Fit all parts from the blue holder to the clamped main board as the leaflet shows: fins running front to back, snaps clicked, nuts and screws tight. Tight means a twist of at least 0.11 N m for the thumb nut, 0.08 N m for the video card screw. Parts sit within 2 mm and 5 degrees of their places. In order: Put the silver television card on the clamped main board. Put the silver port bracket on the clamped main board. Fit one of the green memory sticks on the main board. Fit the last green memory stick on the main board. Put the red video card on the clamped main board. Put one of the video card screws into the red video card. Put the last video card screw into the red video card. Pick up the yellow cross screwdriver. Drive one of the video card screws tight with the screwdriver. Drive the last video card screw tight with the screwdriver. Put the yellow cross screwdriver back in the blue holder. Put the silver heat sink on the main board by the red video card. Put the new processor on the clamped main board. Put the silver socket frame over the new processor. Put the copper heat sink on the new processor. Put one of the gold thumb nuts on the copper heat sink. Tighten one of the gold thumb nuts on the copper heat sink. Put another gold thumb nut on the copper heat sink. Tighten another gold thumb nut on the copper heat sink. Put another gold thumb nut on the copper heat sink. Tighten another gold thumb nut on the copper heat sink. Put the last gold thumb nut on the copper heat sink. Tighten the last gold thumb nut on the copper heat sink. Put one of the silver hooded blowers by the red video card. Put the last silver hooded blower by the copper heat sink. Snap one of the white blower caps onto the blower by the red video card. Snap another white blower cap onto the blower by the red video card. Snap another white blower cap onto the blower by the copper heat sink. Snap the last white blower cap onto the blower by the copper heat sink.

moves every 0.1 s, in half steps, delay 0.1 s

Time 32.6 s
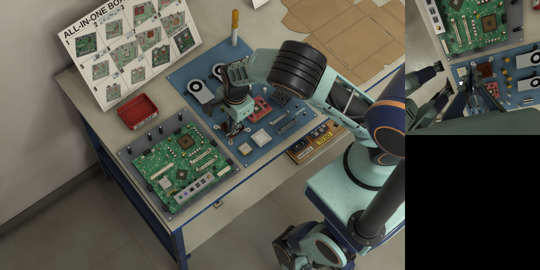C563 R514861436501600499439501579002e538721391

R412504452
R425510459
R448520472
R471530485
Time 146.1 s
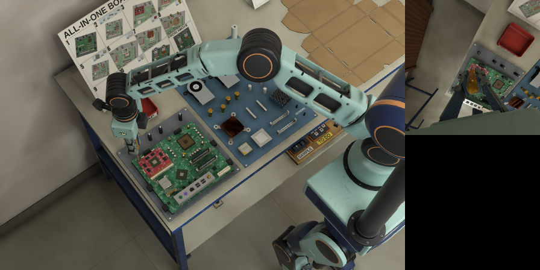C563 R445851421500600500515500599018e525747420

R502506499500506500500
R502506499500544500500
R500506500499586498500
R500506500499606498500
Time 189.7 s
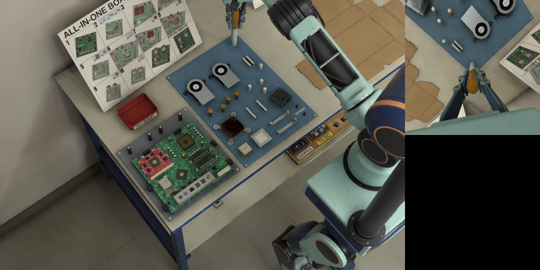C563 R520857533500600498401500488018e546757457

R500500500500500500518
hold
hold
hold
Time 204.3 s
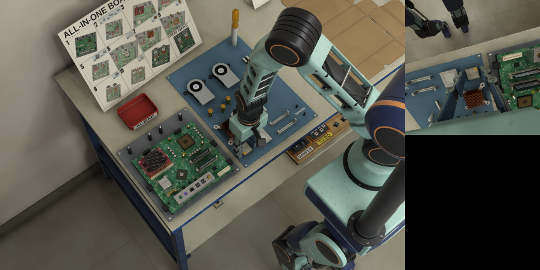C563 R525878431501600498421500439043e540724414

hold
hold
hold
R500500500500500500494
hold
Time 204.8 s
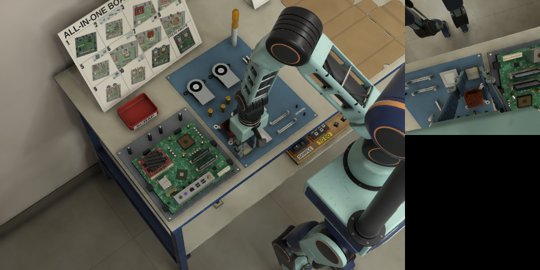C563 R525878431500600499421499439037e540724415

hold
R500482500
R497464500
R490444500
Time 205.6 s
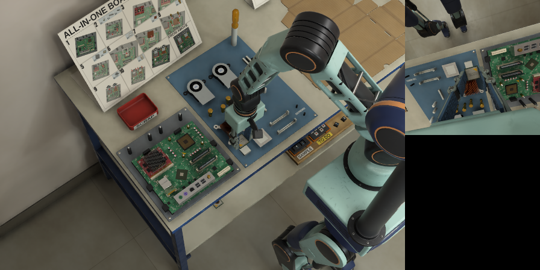C563 R520865432500600499421499439036e545716404

R397498514502502499500
R397500514
R400502514
R409510512e458546495
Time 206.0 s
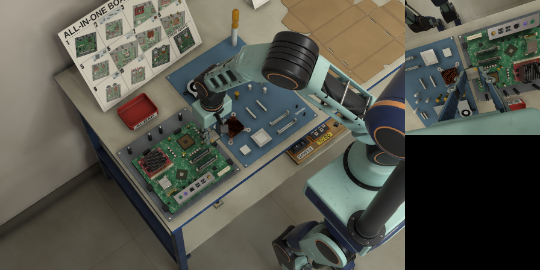C563 R498864435502600499420501440036e536724399

R423520509
R449532506
R475538504
R491530502
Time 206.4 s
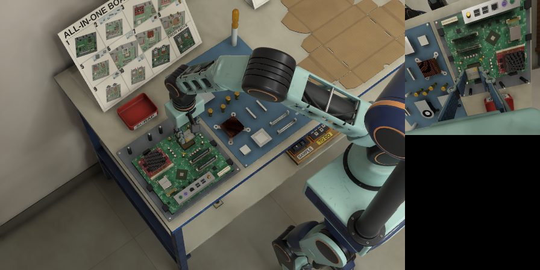C563 R481868437502600500420502440036e527735399

R497518500
R500508500
R501504502
hold
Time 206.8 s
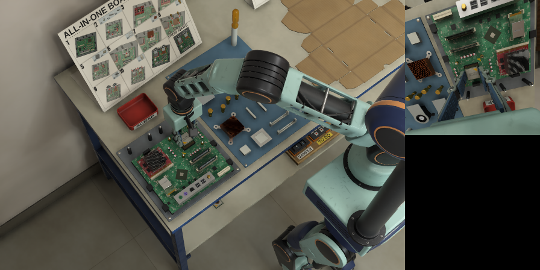C563 R480872437501600500420501440036e525738400

hold
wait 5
R500502497
R502506496
R502508496
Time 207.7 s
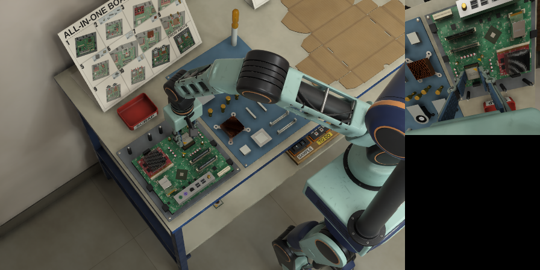C563 R480873437501600500420501440036e525738400

R500510500
hold
R500502500
hold
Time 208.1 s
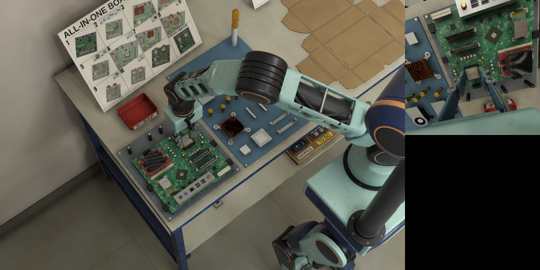C563 R480875437501600500420501440036e524739401

hold
hold
R498502501
hold
R500504500
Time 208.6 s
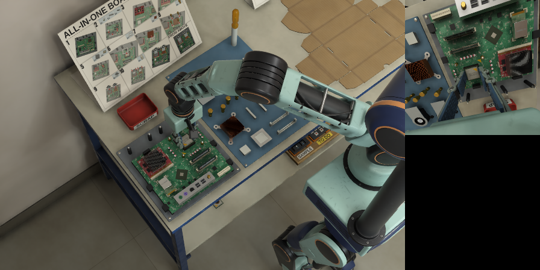C563 R480875437501600500420501440036e524739401

R500504500498500501500
hold
R500502500
hold
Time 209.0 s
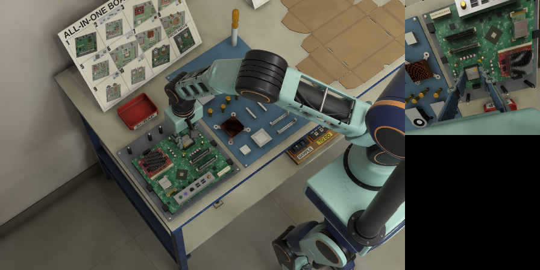C563 R480875437501600499420500440036e524739401

hold
hold
R500500500500500500510
R500500500500500500507
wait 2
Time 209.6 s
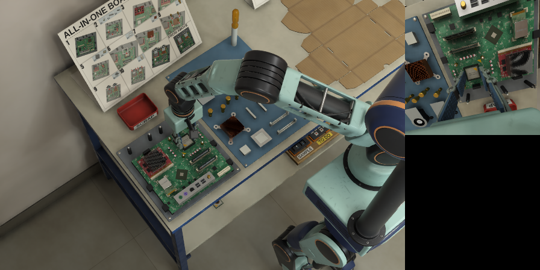C563 R480875437501600499420500440043e524739401

hold
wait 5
R500484500
R503466500
R518454501
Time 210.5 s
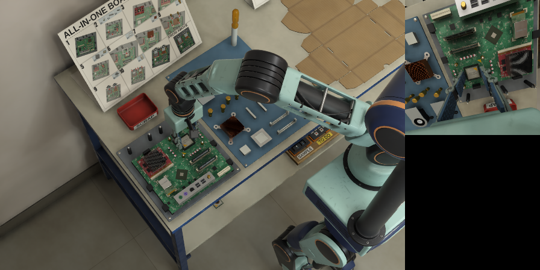C563 R480874437501600499420500440044e525738401

R537452502499500498516
R566466504
R589484507
R597494508
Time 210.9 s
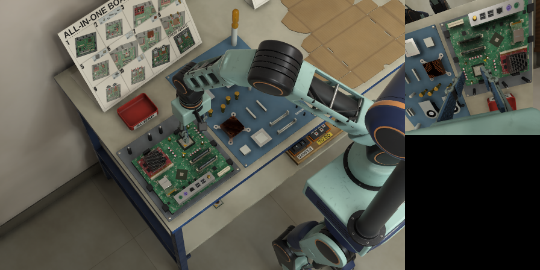C563 R489865437501600499420500440050e532729401

R599498507502498499500
R599500507e537468512
R603500506e539470518
R600500506e540472525
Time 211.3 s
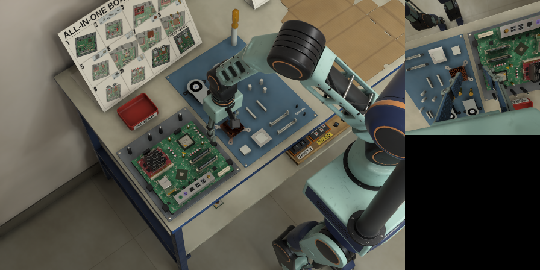C563 R510864439501600499421500439060e541720404

R596502507e538476529
R588510506e531486534
R574520504e521496540
R548530503e505510539
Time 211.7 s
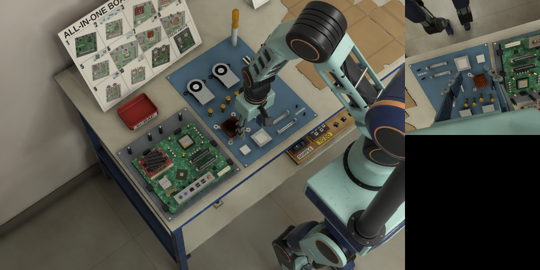C563 R531865440500600499421500439060e550714411

R524534502e491518535
R510526500
R503516500
R500508500
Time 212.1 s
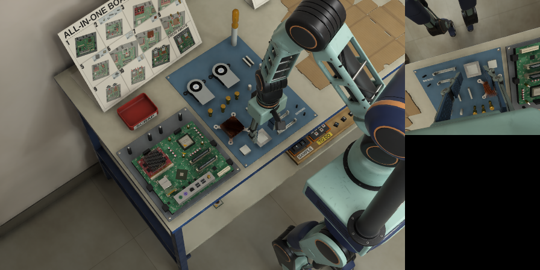C563 R538871440501600499421500439060e550717419

R498504501
hold
hold
hold
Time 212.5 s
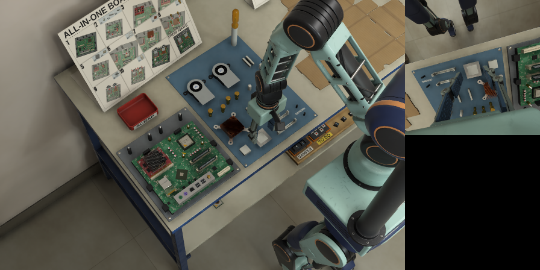C563 R538872440501600499421500439060e549718420

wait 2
R502518499
R502532499
R500530500
R500520500498502501500
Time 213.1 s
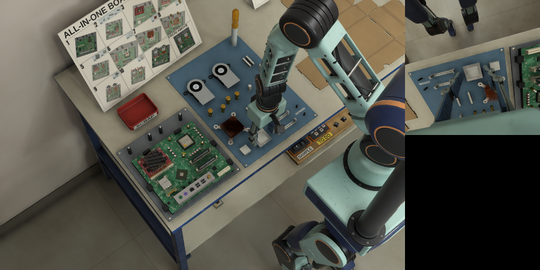C563 R538877440501600499421500439060e548721423

hold
R500502500
hold
R500500500500500500479
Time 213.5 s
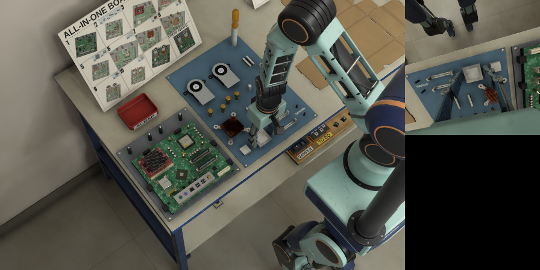C563 R538878440500600498420499439060e547723427

hold
hold
hold
hold
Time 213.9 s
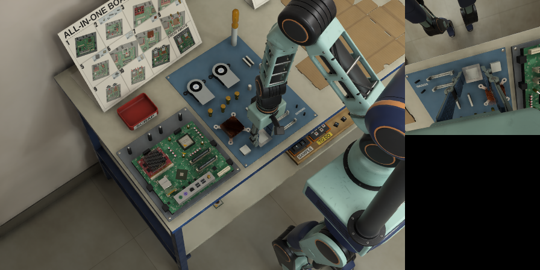C563 R538878440500600498420499439047e547723427

hold
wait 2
R499482498
R497462500
R490444500
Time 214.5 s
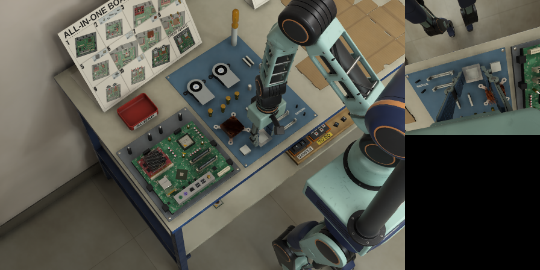C563 R538877440500600498420499439047e548722425

R476438498500500500500
R446450496
R417472493
R400490494
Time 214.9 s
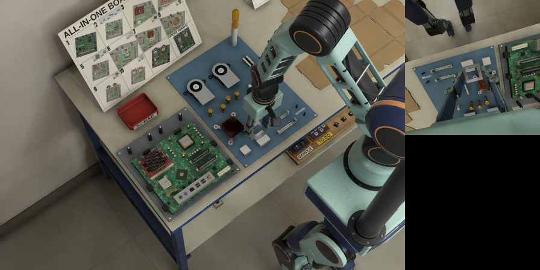C563 R533865440500600498420499439047e550714412

R394498493
R394500493501498502500
R394500493
R393500492
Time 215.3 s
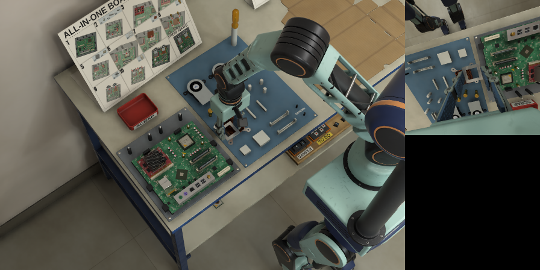C563 R510864439502600499421501439047e540720404

R397502491
R407510494e460544481
R421518495e462546486
R446532496501500502500e469542499
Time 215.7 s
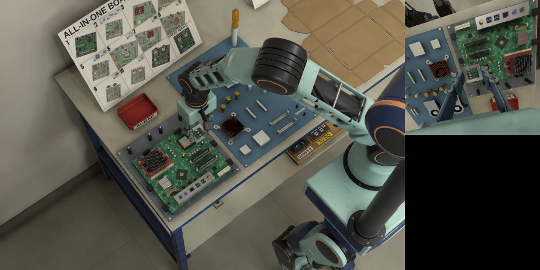C563 R488864437502600499421501439047e531730399

R473540498e476534506
R490532500
R498520501
R501510502
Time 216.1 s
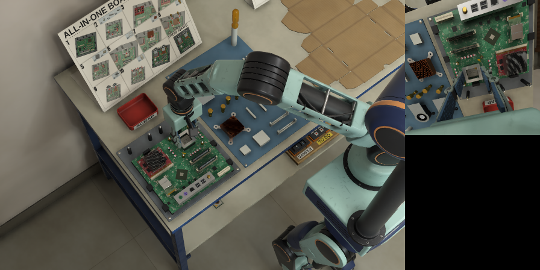C563 R480872437502600500421501439047e525738399

hold
hold
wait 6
R500502500
R500506500
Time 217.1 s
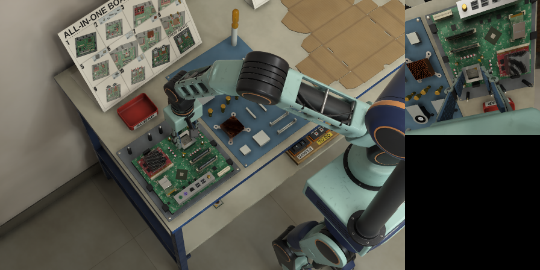C563 R480873437501600500421501439047e525738400

R500508500
R500508500497500500500
R500510500
R498510501
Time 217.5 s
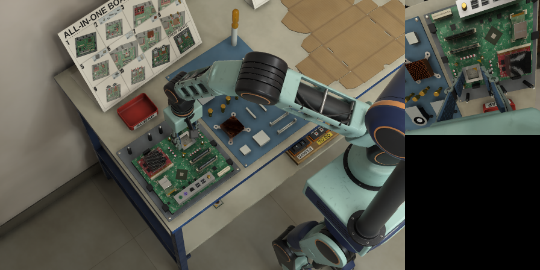C563 R480874437501600499421500439047e524739401

R498510501
R500512500
R500512500
R500516500
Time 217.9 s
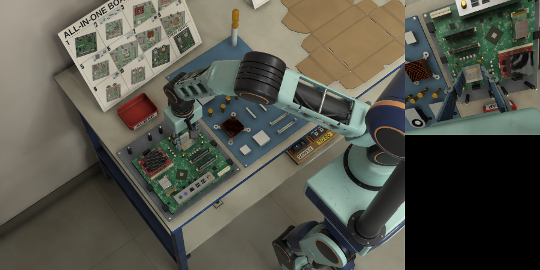C563 R480876437501600498421500439047e524740401

R500518500
hold
hold
R500508500
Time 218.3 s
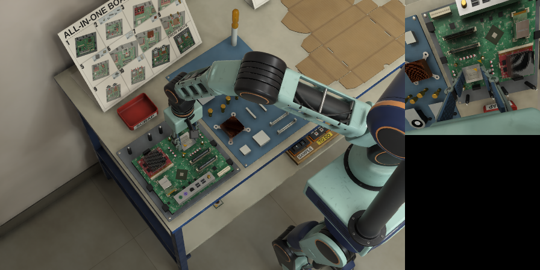C563 R480876437501600498421500439047e523741402

R500502500502500499510
R500500500502500499508
hold
hold
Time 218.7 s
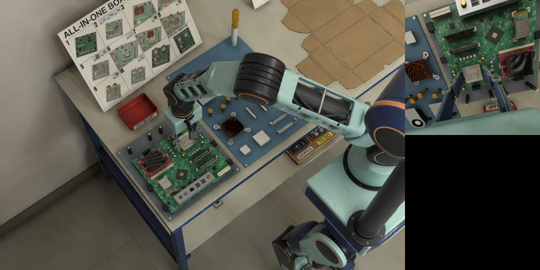C563 R480876437502600499421501439055e523741401

R500496500
R500484500
R503468500
R516452505
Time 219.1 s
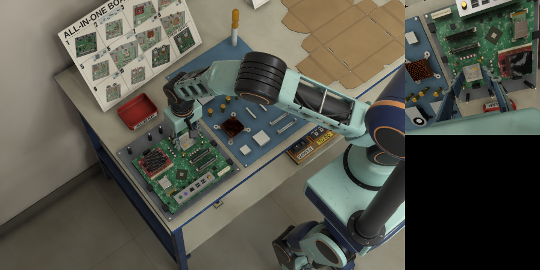C563 R480874437502600499421501439055e524740401

R535450513500500500511
R561464524
R586482532500500500500
R595494535500498500500
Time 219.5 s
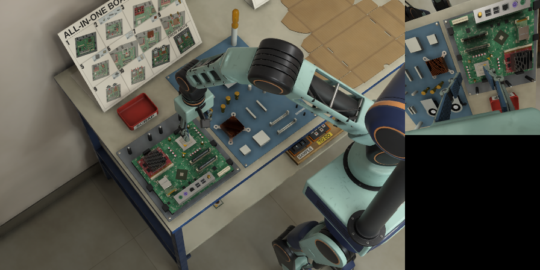C563 R491865441501600499421500439066e531730401

R595500535
R588504533e529478528
R575508528
R551518521502500499500
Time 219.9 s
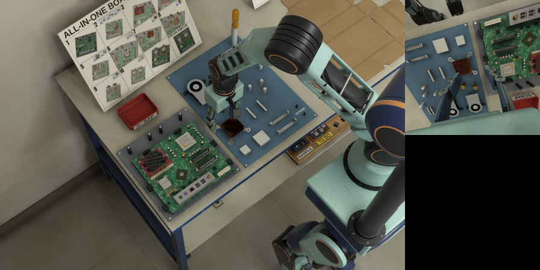C563 R510865448500600499421500438066e539723409

R526526510
R510524503
R504516502
R501508502
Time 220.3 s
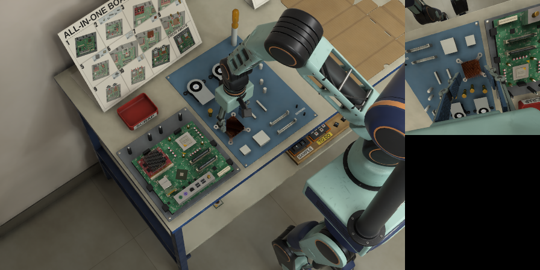C563 R516870450500600500421500438066e540724414

hold
hold
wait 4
R502510499
R502522499500498500500
